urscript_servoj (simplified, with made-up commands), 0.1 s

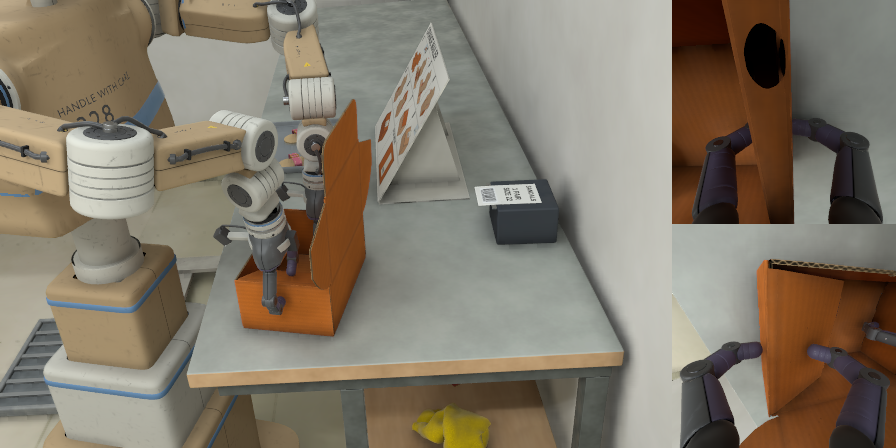R joints 87 19 -100 93 -64 -1 73, 388 -91 68, 0 26 -97, -1 97 26, 47, tips 0 -31 130, 0 33 132. L joints 86 7 -113 80 -65 -1 73, 393 119 5, 0 -2 -100, 1 100 -2, 4, tips 0 12 130, 0 -9 129. Torso joints 517. Base. Camera 761 -977 726, -26 83 -49, 96 25 -8
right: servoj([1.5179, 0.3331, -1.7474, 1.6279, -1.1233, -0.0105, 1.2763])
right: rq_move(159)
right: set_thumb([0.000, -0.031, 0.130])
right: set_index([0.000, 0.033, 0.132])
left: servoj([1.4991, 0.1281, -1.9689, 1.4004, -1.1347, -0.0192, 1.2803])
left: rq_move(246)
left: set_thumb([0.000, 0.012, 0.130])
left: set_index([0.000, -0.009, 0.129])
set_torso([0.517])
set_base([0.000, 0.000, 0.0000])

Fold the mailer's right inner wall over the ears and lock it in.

right: servoj([1.5186, 0.3073, -1.7563, 1.6041, -1.1413, -0.0093, 1.2902])
right: rq_move(173)
right: set_thumb([0.000, -0.024, 0.130])
right: set_index([0.000, 0.032, 0.132])
left: servoj([1.4827, 0.1227, -1.9780, 1.3868, -1.1225, -0.0233, 1.2727])
left: rq_move(255)
left: set_thumb([0.000, 0.002, 0.125])
left: set_index([0.000, 0.002, 0.123])
set_base([0.000, 0.000, -0.0001])
